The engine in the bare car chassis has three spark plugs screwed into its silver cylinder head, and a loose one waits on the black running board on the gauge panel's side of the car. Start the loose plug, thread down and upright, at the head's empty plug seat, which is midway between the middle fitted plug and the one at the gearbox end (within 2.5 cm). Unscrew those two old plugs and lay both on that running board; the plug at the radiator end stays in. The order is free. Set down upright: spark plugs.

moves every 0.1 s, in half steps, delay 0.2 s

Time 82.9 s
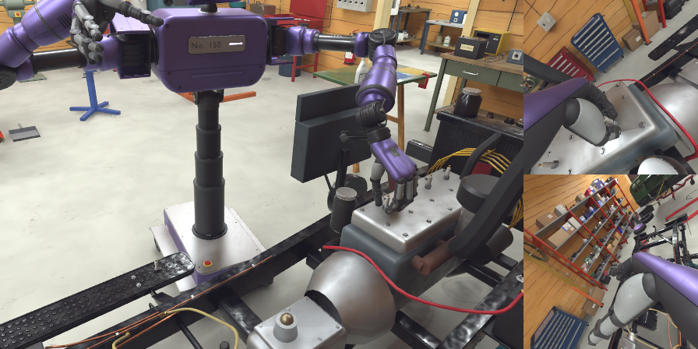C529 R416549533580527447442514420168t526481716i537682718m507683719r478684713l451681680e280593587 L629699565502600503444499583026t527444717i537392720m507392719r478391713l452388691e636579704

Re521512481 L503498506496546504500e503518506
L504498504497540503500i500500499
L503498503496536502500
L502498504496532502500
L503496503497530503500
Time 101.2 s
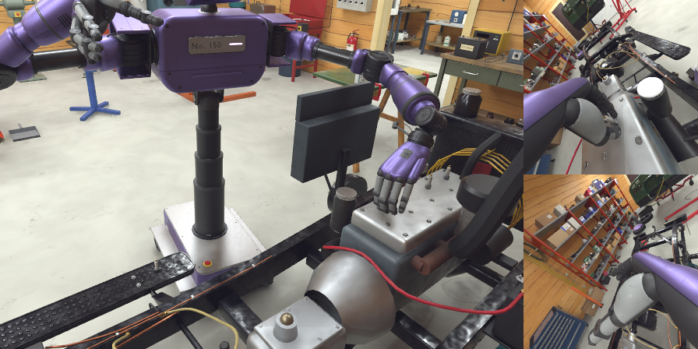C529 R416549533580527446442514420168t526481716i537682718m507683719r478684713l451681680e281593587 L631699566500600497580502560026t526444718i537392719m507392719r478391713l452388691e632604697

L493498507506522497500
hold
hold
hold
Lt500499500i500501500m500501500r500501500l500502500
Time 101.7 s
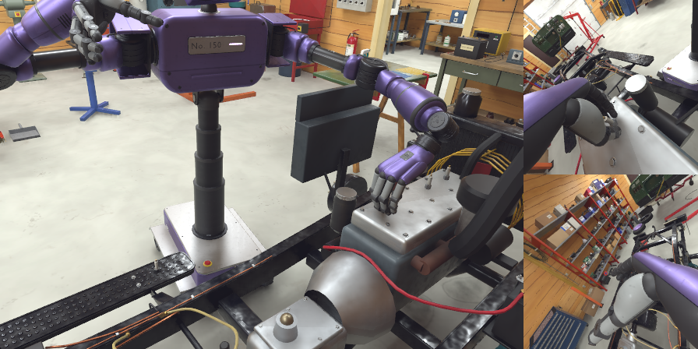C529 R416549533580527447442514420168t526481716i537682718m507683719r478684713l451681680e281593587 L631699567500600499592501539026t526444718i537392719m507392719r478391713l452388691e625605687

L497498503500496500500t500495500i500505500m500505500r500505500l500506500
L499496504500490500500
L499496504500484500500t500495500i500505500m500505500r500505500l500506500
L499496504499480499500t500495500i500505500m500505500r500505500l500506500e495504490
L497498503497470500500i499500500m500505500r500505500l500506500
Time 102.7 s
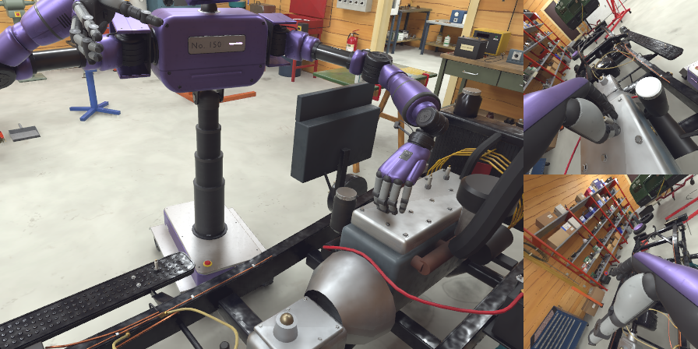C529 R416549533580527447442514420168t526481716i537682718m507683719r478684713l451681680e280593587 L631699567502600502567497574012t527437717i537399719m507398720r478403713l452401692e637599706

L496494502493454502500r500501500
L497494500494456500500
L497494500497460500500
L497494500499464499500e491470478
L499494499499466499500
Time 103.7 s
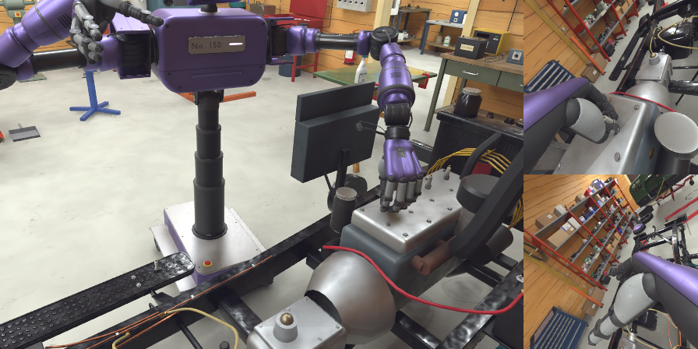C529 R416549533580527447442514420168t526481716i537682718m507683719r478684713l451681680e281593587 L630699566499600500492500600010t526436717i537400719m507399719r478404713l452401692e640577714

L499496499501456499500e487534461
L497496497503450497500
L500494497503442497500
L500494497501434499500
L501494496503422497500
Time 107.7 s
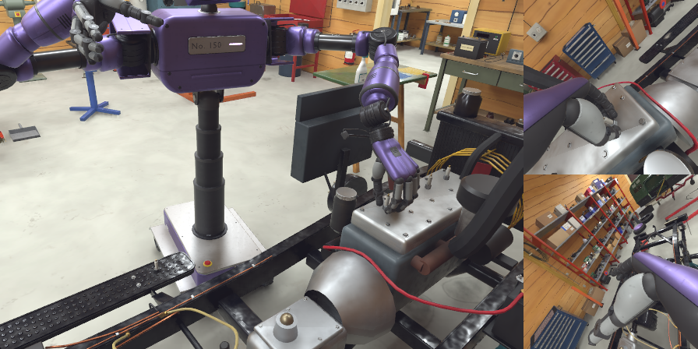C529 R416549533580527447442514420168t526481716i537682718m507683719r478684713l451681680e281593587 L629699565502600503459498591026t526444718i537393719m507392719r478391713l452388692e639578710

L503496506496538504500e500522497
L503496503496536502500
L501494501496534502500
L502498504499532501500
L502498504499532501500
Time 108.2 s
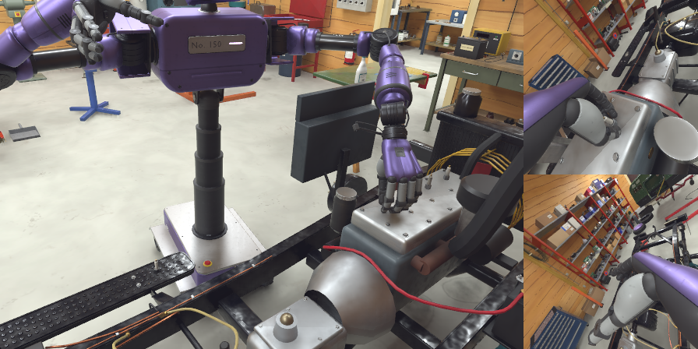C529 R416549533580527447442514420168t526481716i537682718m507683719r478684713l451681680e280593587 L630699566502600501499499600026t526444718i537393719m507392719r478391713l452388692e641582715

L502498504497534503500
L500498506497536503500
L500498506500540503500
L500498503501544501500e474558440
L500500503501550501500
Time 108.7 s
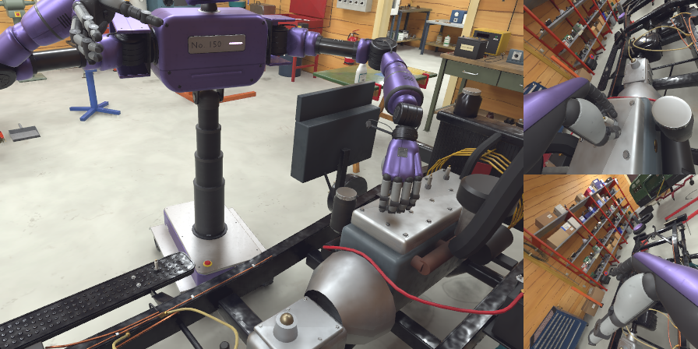C529 R416549533580527447442514420168t526481716i537682718m507683719r478684713l451681680e280593587 L630699566501600500533500594026t526444718i537393719m507392719r478391713l452388692e641594715

L500500503501554501500
L500498503501558501500
L499498504503558500500e428536375
L496500504504554501500
L494498503506542500500
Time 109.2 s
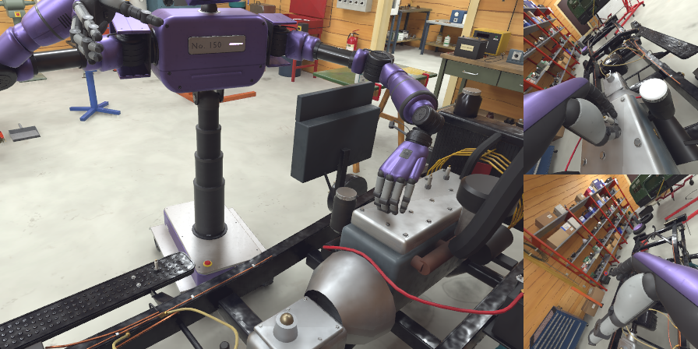C529 R416549533580527447442514420168t526481716i537682718m507683719r478684713l451681680e281593586 L631698566501600498572501569026t526444718i537393719m507392719r478391713l452388692e636602704

L495500506504530498500
L496498507504516496500
hold
hold
hold
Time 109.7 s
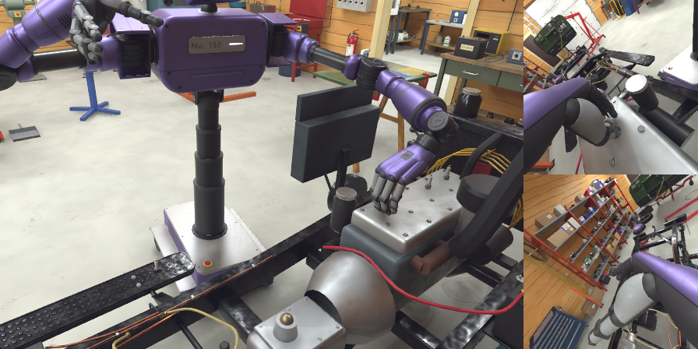C529 R416549532580527447442514420168t526481716i537682718m507683719r478684713l451681680e281593586 L631699567500600498592501539026t526444718i537393719m507392719r478391713l452388692e626605688

L497498503500494500500t500496500i500503500m500504500r500504500l500506499
L497496503500490500500t500495500i500504500m500505500r500505500
L499496504500486500500t500495500i500504500m500505500r500505500l500506500
L499496501499480501500t500496500i500505500m500505500r500505500l500505500e491506489
L499498501499470501500t500501500i500504500m500505500r500505500l500505500
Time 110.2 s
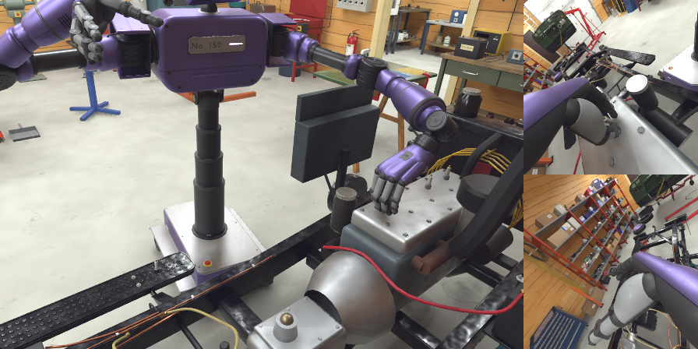C529 R416549533580527447442514420168t526481716i537682718m507683719r478684713l451681680e281593587 L631699567501600500590499544018t526440718i537396719m507396719r478396713l451393691e627605690

L499496501497458500500i500505500m500505500r500505500l500505500
L497496503497448500500i500499500m500506500r500505500l501505500
L499494504496442502500t501491498i500503499m501502499l501503500e529490551
L499494504494442500500t501482495i499507497m501503497
L499496504494446500500t502476493i499512496m501505496
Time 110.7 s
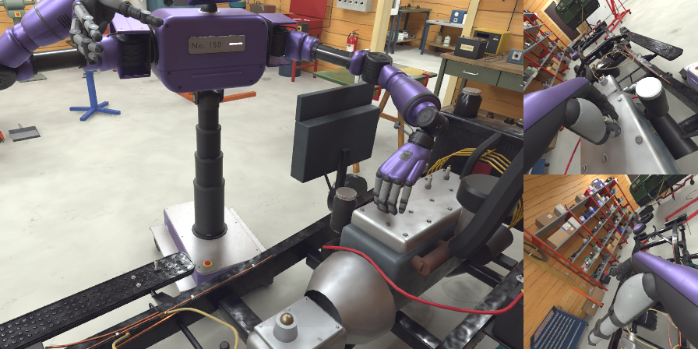C529 R416549533580527447442514420168t526481716i537682718m507683719r478684713l451681680e280593587 L630699566501600502567497574015t526441718i537399720m506401720r478403713l452401691e637599705

L497494503494452500500t502479493m500507496
L497494500496458502500m500508497e500476500
L497494500496462502500
L497494500497464500500
L497494500499466499500t503480494
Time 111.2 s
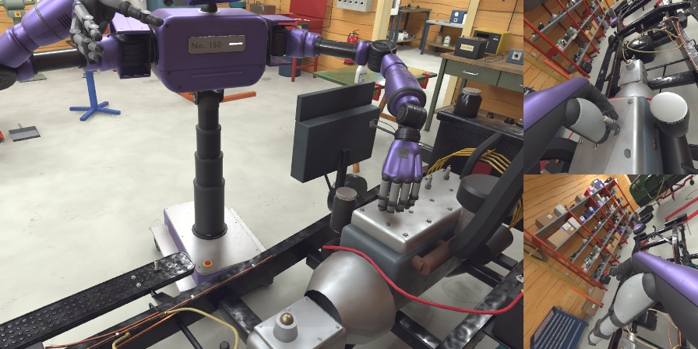C529 R416549533580527447442514420168t526481716i537682718m507683719r478684713l451681680e281593587 L630699566500600501525499597010t526437717i537400719m507400719r478404713l452401691e641588715

L497494500500468497500
L496494499500468497500
L497496500501466499500
L497496500501464499500e486508462
L496496499501462499500e487524464
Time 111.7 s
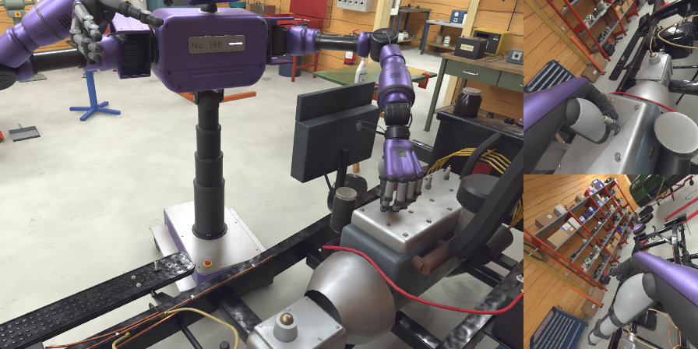C529 R416549533580527447442514420168t526481716i537682718m507683719r478684713l451681680e281593587 L630699566500600500491500600010t526437717i537401719m506400719r478404713l452401691e641578714

Re519514482 L497496497501456499500e487540461
L497496497501450499500
L498496496501440499500
L498496496503432497500
L500496497503422497500
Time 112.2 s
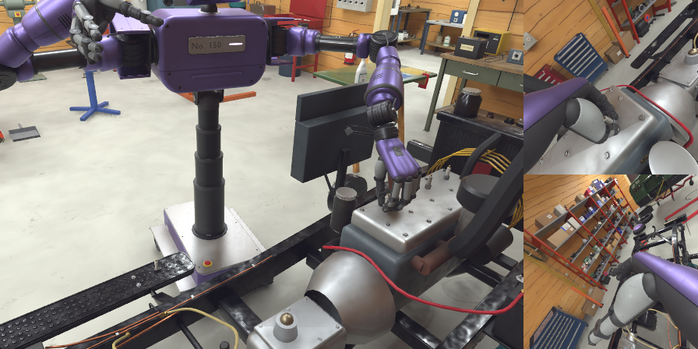C529 R416549533580527447442514420168t526481716i537682718m507683719r478684713l451681680e281593586 L630699566499600500455500589010t526437717i537401719m506400719r478404713l452401691e640582712

L501496496504412498500e433520378
L503496494506404497500
L503496494506402497500e403532358
L503496497506404497500
L503496497507410498500t506478493m501506497e388546371
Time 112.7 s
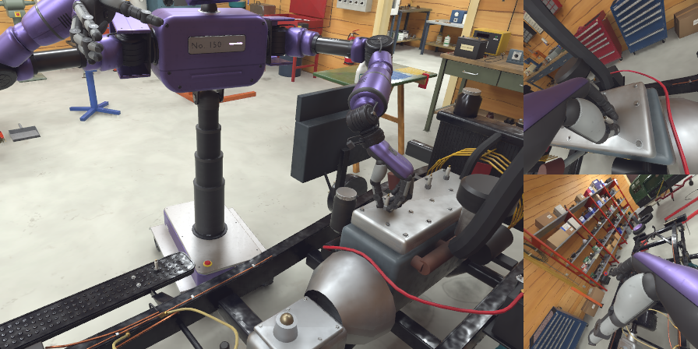C529 R416549533580527446442514420168t526481716i537682718m507683719r478684713l451681680e281593586 L630699565498600498402499521010t525437717i537402719m506401719r478404713l452401691e626586686

L503496500507420498500t504478493e384540378
L501496501506428497500
L501494501504436496500
L502494504503446497500
L500492506503456497500
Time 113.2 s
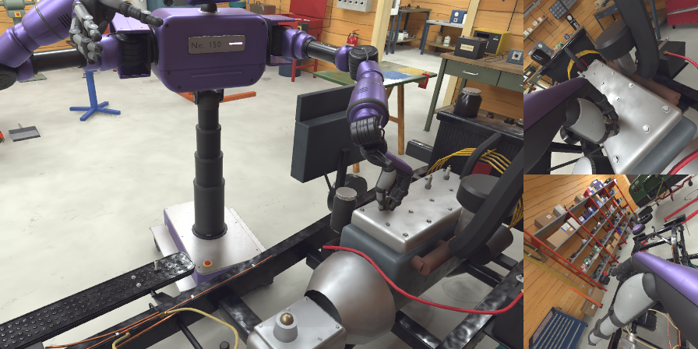C529 R416549532580527446441514420168t526481716i537682718m507683719r478684713l451681680e281593586 L631699564498600500417498445010t524437717i537402719m507399720r478404713l452401691e604594663

L500488508501464496500
L499486510500476497500
L498488511
hold
hold
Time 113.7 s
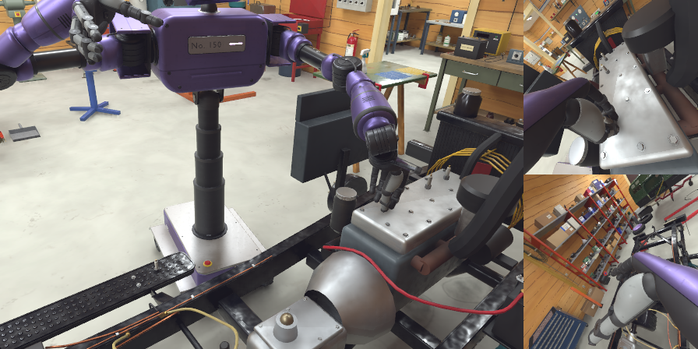C529 R416549532580527446442514420168t526481716i537682718m507683719r478684713l451681680e281593587 L631699564499600501440500420010t524436717i537402719m507398720r478404713l452401691e592599654

hold
L497492509500506500500t502490497i500505498m500505498
L499496507500512500500t500501500i500501500m500501500
L499498507501524501500t500502500i500499500m500498500r500498500l500498500e486504492
L499498504501534501500t500503500i500497500m500497500r500497500l500497500
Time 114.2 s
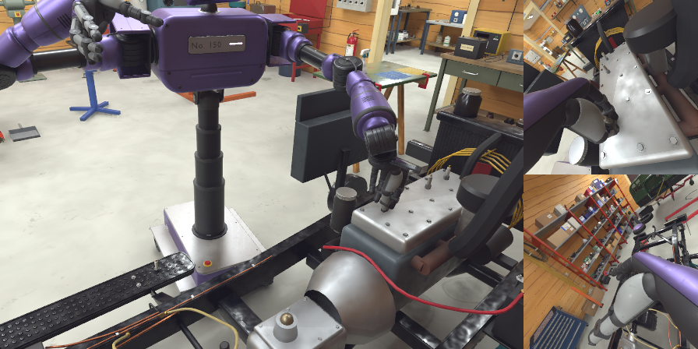C529 R416549532580527447442514420168t526481716i537682718m507683719r478684713l451681680e280593587 L631699564500600500439500421010t524436717i537402719m506398720r478404713l452401691e593599656

L497498503500546503500t500503500i500495500m500496500r500495500l500495500
L496498504500556503500t501505500i500493500m500494500r500490500l500490500
L496498504500564503500i500494500m501496499r500490500l500490500
L493498504500572503500t502503500m501498499e550480543
L493498504502580504500e556476557
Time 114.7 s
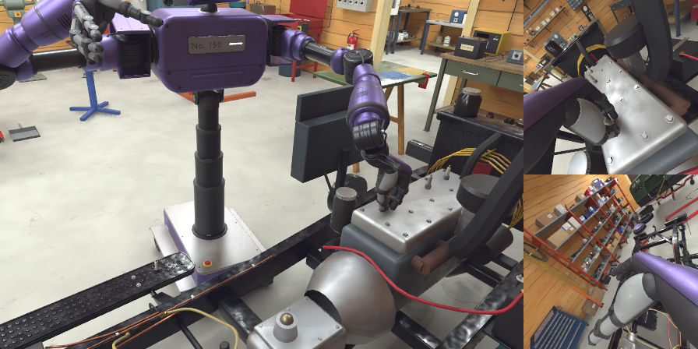C529 R416549532580527447442514420168t526481716i537682718m507683719r478684713l451681680e280593587 L632699564501600500412501453022t524442717i537396719m506392720r478396713l452393691e610590668

L495496506502590504500i500499501m500501500e563480570
L496496507500596503500e570490587
L496498510499600504500e568494594
L495498509499598504500e561500595
L497494509497588506500e550508582
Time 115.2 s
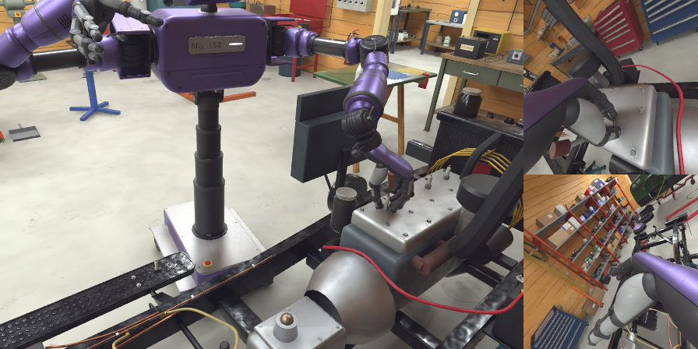C529 R416549533581527447442514419168t526481716i537682718m507683719r478684713l451681680e280593587 L631699564502600502403501525026t526444717i537392720m507392719r478391713l452388691e625582686

L496496510497578506500e536518564
L500496508496568504500e526520546
L502496507496560504500e511506526
L502496507496550504500
L502494504494544503500e501514501
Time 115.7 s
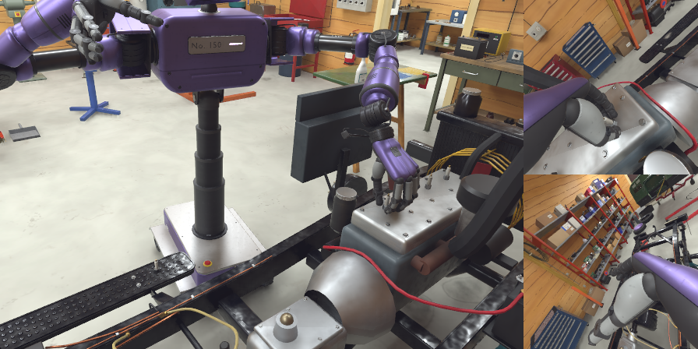C529 R416549533580527447442514420168t526481716i537682718m507683719r478684713l451681680e280593587 L629699565502600503458498591026t526444717i537392720m507392719r478391713l452388691e639579710

L502498507496538502500
L503498506496536502500
L502498504497534503500
L503498503499534501500
L502498504499534501500
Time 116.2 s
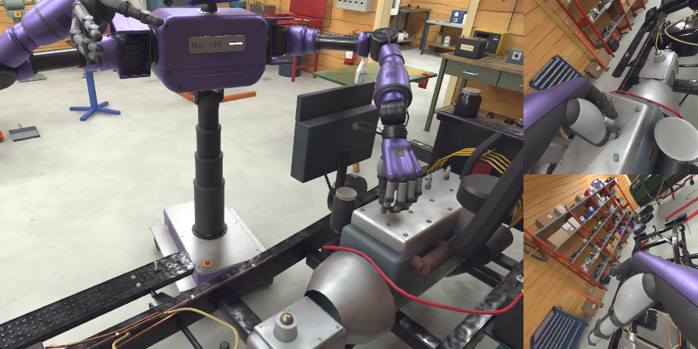C529 R416549533580527447442514420168t526481716i537682718m507683719r478684713l451681680e280593587 L629699566501600501499499600026t526444717i537392720m507392719r478391713l452388691e641582715

L499498504499534501500
L500498506499538501500
L499498504499542501500e481560455
L500500503500544503500
L500500503501548501500
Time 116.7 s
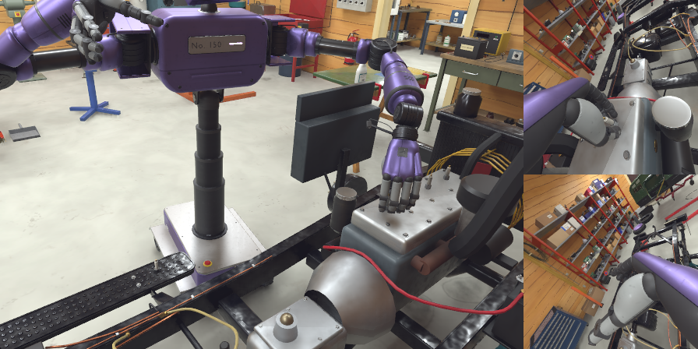C529 R416549533580527447442514420168t526481716i537682718m507683719r478684713l451681680e280593587 L630698566502600500530499595026t526444717i537392720m507392719r478391713l452388691e642591715

L500500506501554501500
L499500504501558501500
L499502504503558500500e426536374
L497502503504554498500
L496500504504542498500
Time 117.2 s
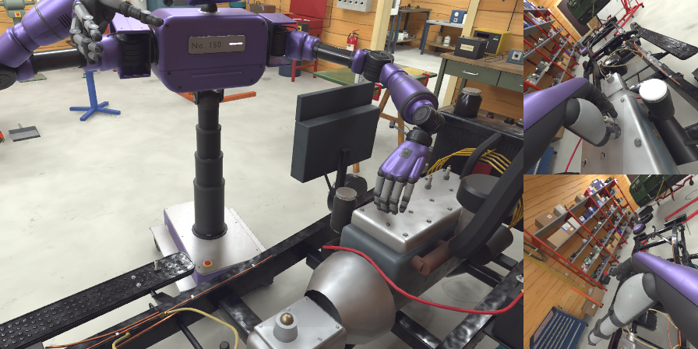C529 R416549533580527447442514420168t526481716i537682718m507683719r478684713l451681680e281593587 L631698566500600498576501565026t526444717i537392720m507392719r478391713l452388691e633604700

L495498506504530498500
L496498507506516497500
hold
hold
hold
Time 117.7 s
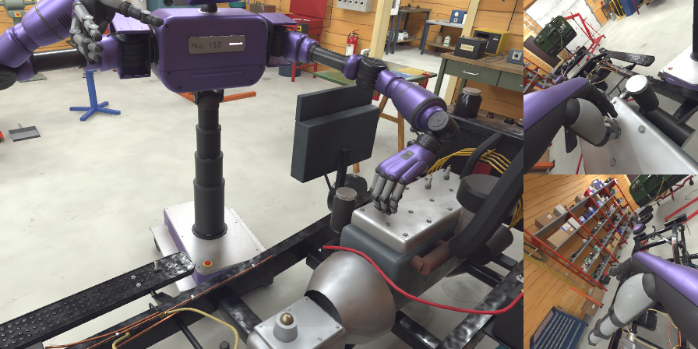C529 R416549533580527446442514420168t526481716i537682718m507683719r478684713l451681680e281593587 L631698567499600498592502539026t526444717i537392720m507392719r478391713l452388691e625605687

L499498504500494500500t500496501i500506500m500505500r500505500l500505500
L497496503500488500500
L499498504499484499500t500495500i500507500m500506500r500505500l500505500
L499496504499482499500t500494500i500507500m500506500r500506500l500505500
L497496503497470500500t500499500i500502500m500506500l500505500e510504512
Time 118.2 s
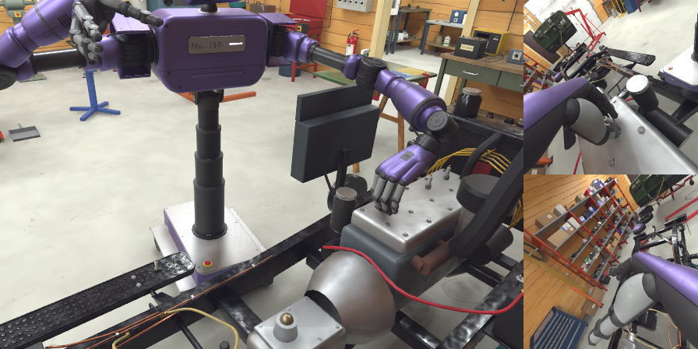C529 R416549532580527447442514420168t526481716i537682718m507683719r478684713l451681680e281593587 L631699566500600501590500544018t526441718i537398720m507397719r478396713l452393691e627605689

L497496503497458500500t500499499i499503499m500501499r500506500l500505500
L499496504497448500500t501490497i499506498m500501499r500506500l500506500
L499496504496442502500t502481495i499510497m500503498e527494550
L500496503494442503500t502476493i499513496m500507497
L499496501493448502500t502478493
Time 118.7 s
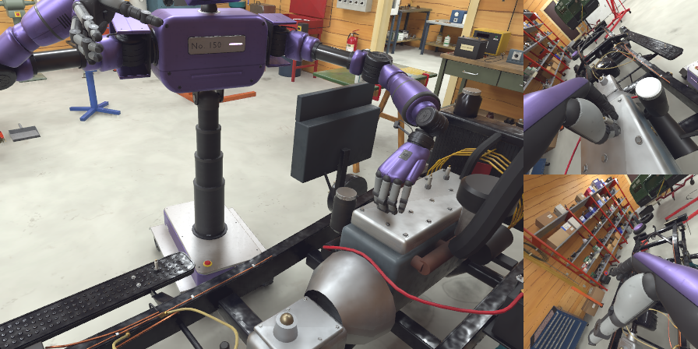C529 R416549533580527447442514420168t526481716i537682718m507683719r478684713l451681680e280593587 L630699566502600502567497574012t526438718i537401720m507399720r478404713l452401691e637599706

L499496501494454500500t502478493i499514496m501509497r500502500l500502500e508480515
L499494501496456502500
L499496501497460500500i499513495
L499496501499464499500e491472475
L499496501499466499500
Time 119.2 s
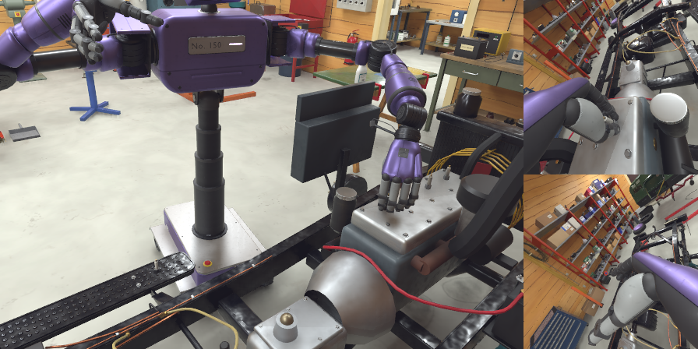C529 R416549532580527447442514420168t526481716i537682718m507683719r478684713l451681680e281593586 L630699566500600501525499597010t526437718i537403720m507400720r478407713l452404691e642588716

L497496500500468500500
L497496500501468499500e482478458
L497496500501466499500
L497496500501464499500e486508462
L497496500501462499500e489528465
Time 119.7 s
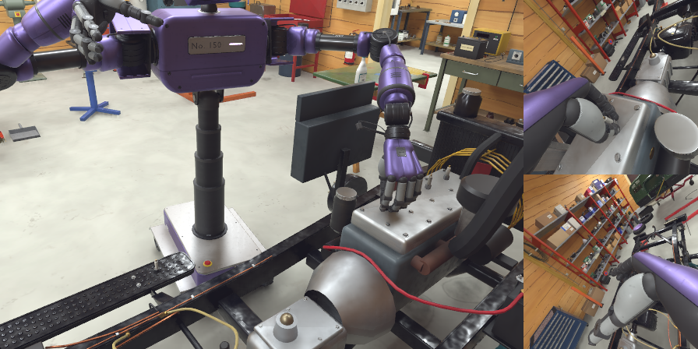C529 R416549533580527447442514420168t526481716i537682718m507683719r478684713l451681680e281593586 L630699566500600500492500600010t526437718i537403720m507400720r478408713l452404691e640577714

Re516512485 L497498500501456499500e489544465
L499498499501448499500
L499496499501440499500
L499496499501432499500
L500498497503422500500
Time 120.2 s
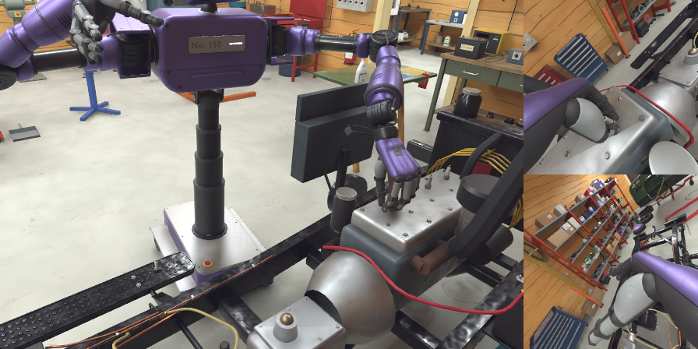C529 R416549533580527447442514420168t526481716i537682718m507683719r478684713l451681680e281593587 L630699565500600500449500586010t525437718i537403720m507400720r478408713l452404691e639582710

L501498496504412498500e433522378
Re515510487 L503498497507404498500t504477492i499511496m500508496e416522362
L503496497507400498500
L501496499507404498500e393542360
L500498500506410497500
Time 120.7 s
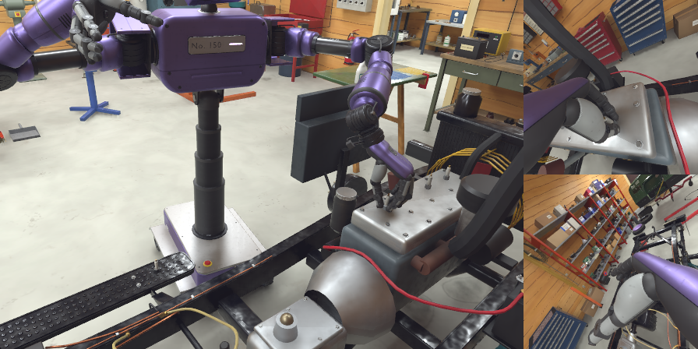C529 R415549533580527446441514420168t526481716i537682718m507683719r478684713l451681680e282593586 L630699565498600498405499531009t525438718i537404719m507400720r478408713l452404691e630584692

L500498500506418497500e384542381
L500496503506426497500
L500496503504438498500
L499496504503446500500
L499494507501454499500
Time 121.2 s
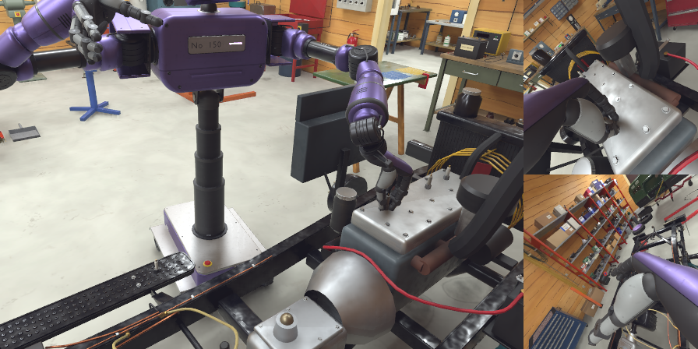C529 R415549532580527446441514420168t526481716i537682718m507683719r478684713l451681680e281593586 L631699564499600500417499445009t524437717i537404719m506400720r478408713l452404691e604594663

L497490509501464499500t504478493i498511496
L496488510501478499500
L496488510500490497500
hold
L495490512500502500500
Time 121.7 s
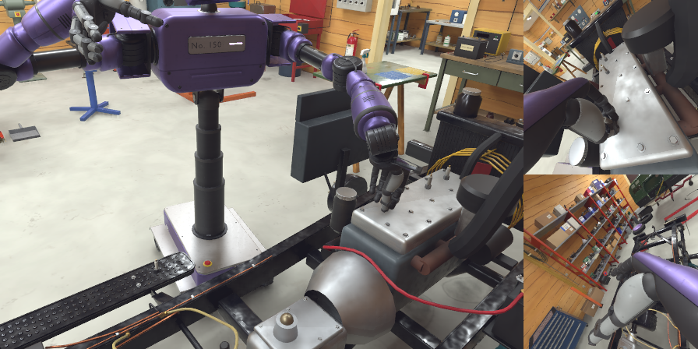C529 R416549532580527447442514420168t526481716i537682718m507683719r478684713l451681680e281593587 L632698564499600501441500420009t524436717i537404719m506399720r478408713l452404691e591599654

hold
L496492510500504503500t502489497i500506498m501505498
L496496510500508503500t499500500i500501500m500500501
L496498507501518501500t500501500i500498500m500498500r500498500l500498500
L496498504501528501500t500502500i500497500m500497500r500497500l500497500e494500497
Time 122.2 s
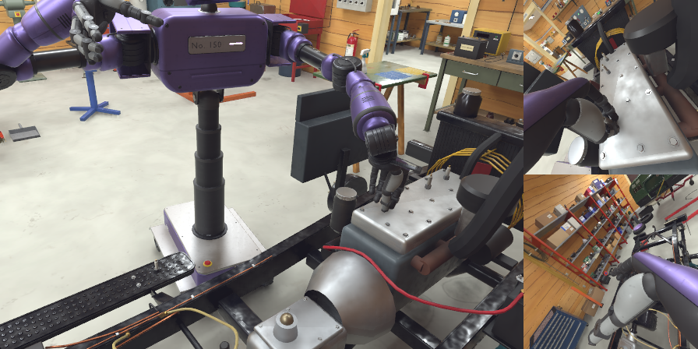C529 R416549532580527447442514420168t526481716i537682718m507683719r478684713l451681680e280593587 L632698564500600500439500421010t525437717i537404719m506399721r478408713l452404691e593599656

Re522516479 L494500503500540503500t500503499i500496500m500496499r500495500l500495500
L494498503500552503500t500507500i500490500m500493500r500488500l500489500
L496496504500560503500t501506500m500496499r500488500l500489500
L493500507500566503500t502503500i500494500m501498499r500490500l500490500
L493500504499574504500t501500500
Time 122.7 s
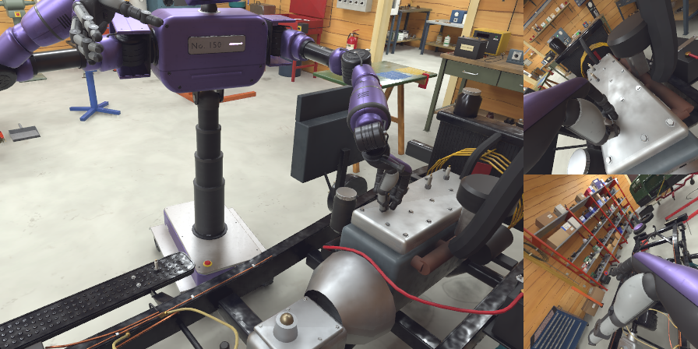C529 R416549532580527447442514419168t526481716i537682718m507683719r478684713l451681680e280593587 L632698564501600501414501448023t524443717i537396719m506392720r478398713l452395691e607590666

L493498504500584506500t501499500e563480567
Re521510481 L495496506502592504500e565478577
L495496509499598504500m500501500e570486592
L495496509499600504500e566496597
L496498510497592506500e556510587
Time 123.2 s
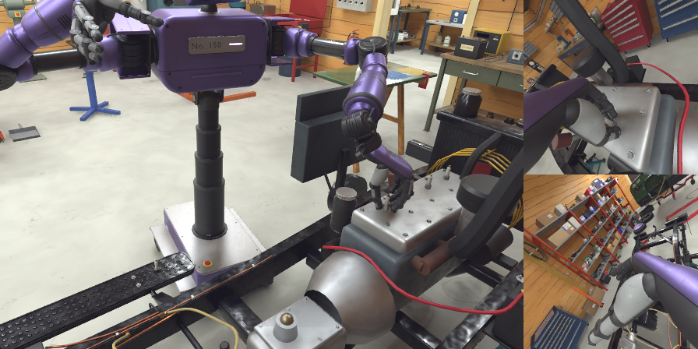C529 R416549532581527447442514419168t526481716i537682718m507683719r478684713l451681680e280593587 L631699564502600502401501516026t526445717i537392719m507391719r478392713l452388691e623583683

L496496507497582506500e542516572
L497496509497572506500e530518556
L499496507495564506500e517506538
L500494506495554506500
L503494506496546504500e503512508
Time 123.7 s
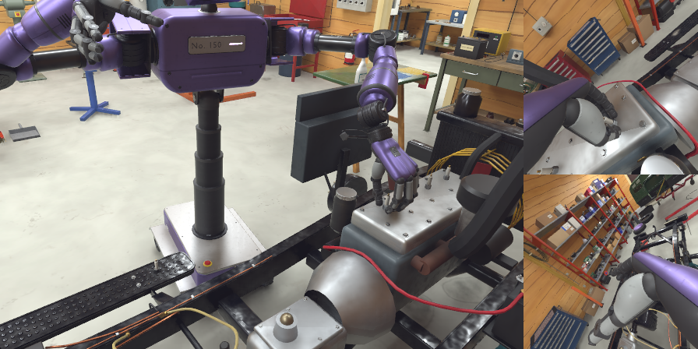C529 R416549532580527447442514420168t526481716i537682718m507683719r478684713l451681680e280593588 L629699565502600503453498588026t526444717i537392719m507392719r478391713l452388691e639579709

L502496504496540504500
L503498503494536503500
L502498504497534503500
L502496504499532501500
L500496503497532503500
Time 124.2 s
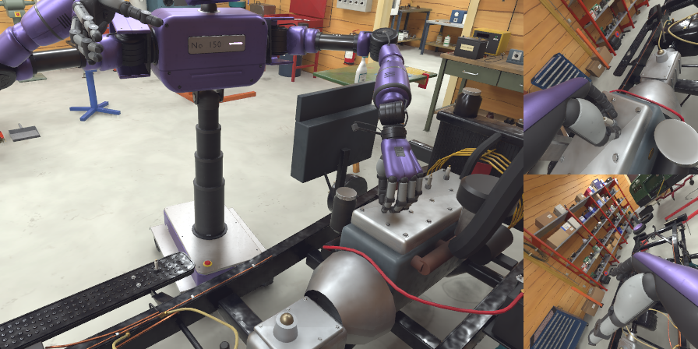C529 R416549532580527447442514420168t526481716i537682718m507683719r478684713l451681680e280593587 L629699566501600501492499600026t526444717i537392719m507392719r478391713l452388691e641580714

L499498504497534503500e494558478
L500498506499536501500
L499498504500538503500
L500498503500542503500
L500500503500546503500
